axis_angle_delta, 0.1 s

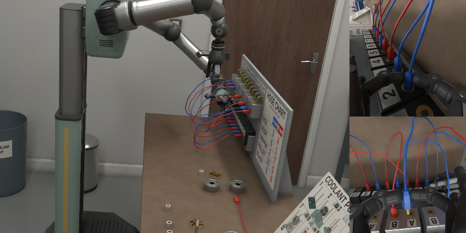R 534 -14 283, 3 5 -100, -3 100 5, 7, tips 0 -15 127, 23 78 145, 0 10 129, -23 77 145. L 637 108 84, 16 -87 -48, -2 48 -88, 8, tips 0 15 127, 23 -87 141, 0 -10 130, -23 -78 145. Base. Camera 236 -2006 818, 6 94 -34, 100 -3 9

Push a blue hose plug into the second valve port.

right position: 0.1 0.0 -0.1; rotation: -0.18 0.98 0.10 0.1; gripper: 0.0; thumb: 0.0 1.5 -1.0; index: 0.0 0.0 0.0; middle: 0.0 -2.3 -1.6; ring: 0.0 0.0 0.0
left position: 0.5 0.3 0.2; rotation: 0.15 -0.86 0.49 0.6; gripper: 0.0; thumb: 0.0 -1.5 -0.9; index: 0.0 -0.2 -0.1; middle: 0.0 2.5 -1.9; ring: 0.0 0.0 0.0
base: 0.0 0.0 0.0
